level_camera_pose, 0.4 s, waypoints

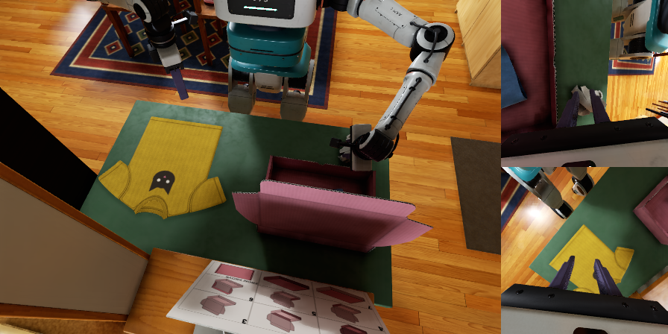R -239 631 626, 0 100 0, 38 0 -93, 48. L 279 823 515, 1 86 51, 1 -51 86, 26. Base. Camera 903, -4 87 49, 100 5 0
R440658406500600500538500407048 L570706379501586551501449586026 B500500500

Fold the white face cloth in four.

L570713382502585553503447585026
